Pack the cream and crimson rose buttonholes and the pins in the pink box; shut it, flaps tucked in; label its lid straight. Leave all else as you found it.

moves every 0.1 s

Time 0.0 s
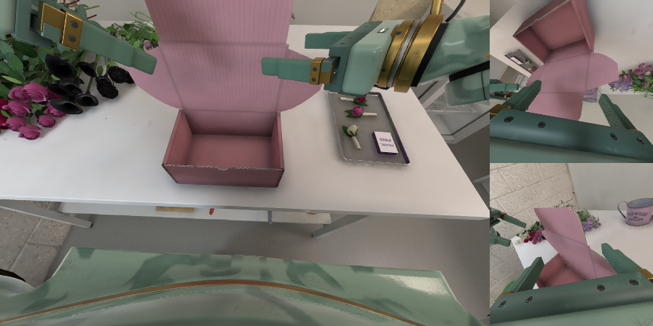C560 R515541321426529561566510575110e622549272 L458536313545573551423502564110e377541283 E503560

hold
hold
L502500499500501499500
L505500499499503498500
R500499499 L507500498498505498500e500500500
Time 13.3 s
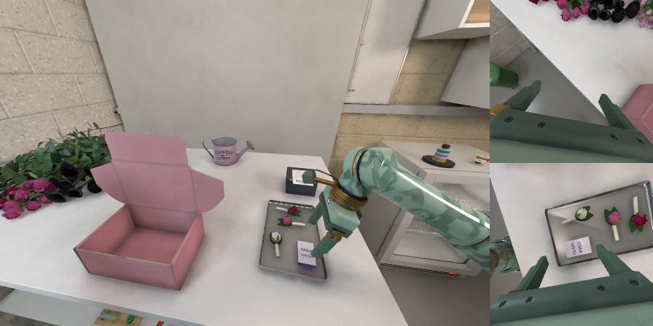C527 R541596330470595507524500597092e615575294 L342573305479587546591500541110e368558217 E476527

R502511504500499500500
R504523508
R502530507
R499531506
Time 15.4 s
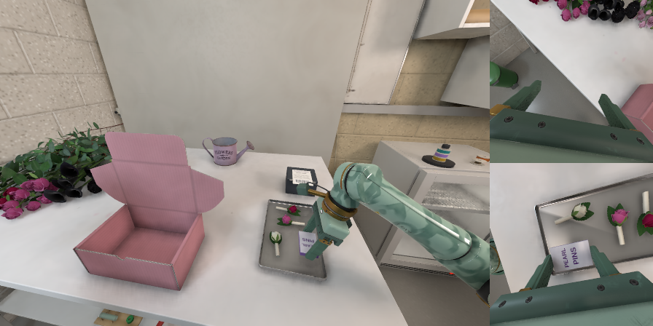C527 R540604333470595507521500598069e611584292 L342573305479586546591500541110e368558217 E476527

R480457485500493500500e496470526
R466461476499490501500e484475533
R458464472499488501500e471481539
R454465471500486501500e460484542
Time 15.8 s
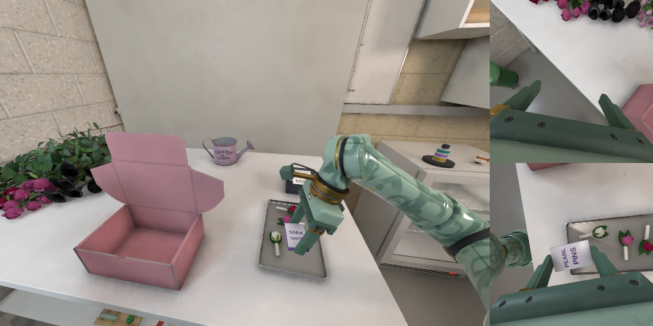C527 R528589325470595503509500600069e605573306 L342573305479587546591500541110e368558217 E476527

R452465471500486501500e452481542
R450466473500487501500e446476539
R447467479500489501500e443470534
R443469486499491501500e439470528
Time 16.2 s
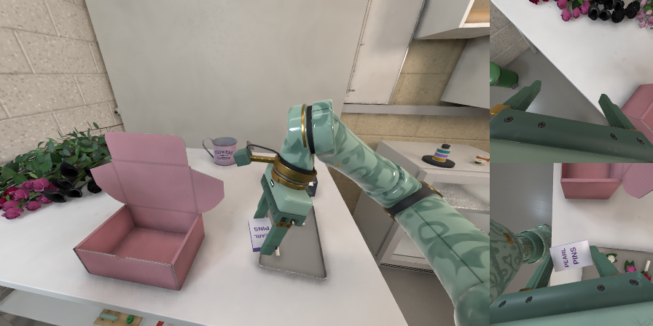C527 R503573313470595497489499599069e583562323 L342573305479586546591500541110e368558217 E476527

R441473495499493501500e436475520
R439477503500496501500e435482513
R438480509
R437482513
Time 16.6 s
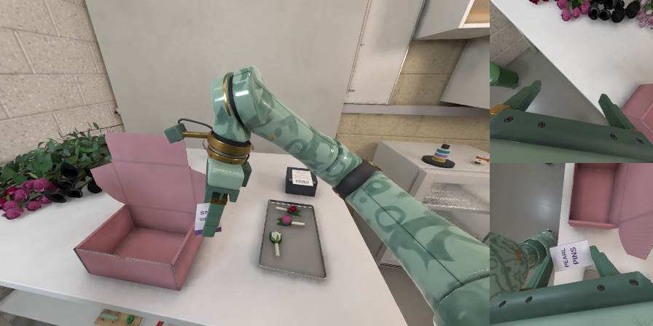C527 R478563316471595495484501599069e556552330 L342574305479586546591500541110e368558217 E476527

R437482516
R437483516501501502500
R438486516501503502500
R437491516501504502500
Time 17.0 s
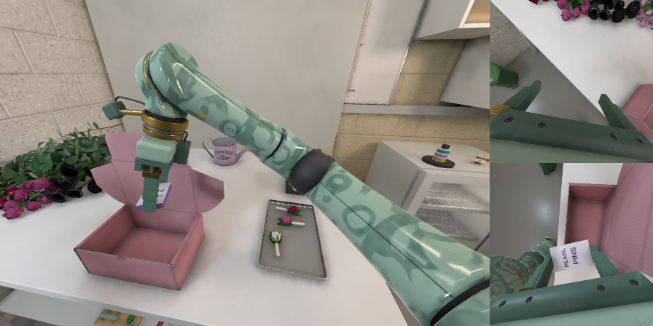C527 R455557322470595495486501599069e531546326 L342574305479587546591500541110e368558217 E476527

R439503515501507502500
R442518513501512501500
R450533511501516501500
R458543509502518501500
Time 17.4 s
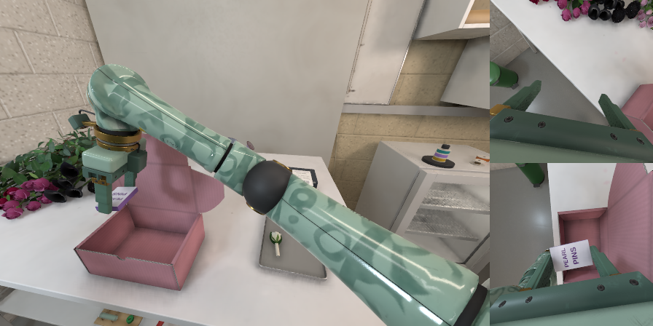C527 R429567329470595501505501600069e509547315 L342574305479587546591500541110e368558217 E476527

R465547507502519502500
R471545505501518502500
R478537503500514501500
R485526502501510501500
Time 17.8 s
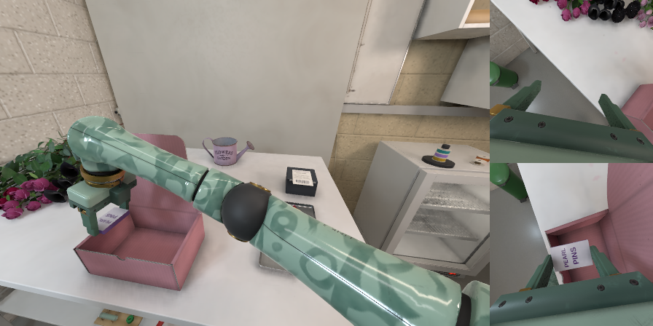C527 R418584331471595509529500596069e500554308 L342574305479587546591500541110e368558217 E476527

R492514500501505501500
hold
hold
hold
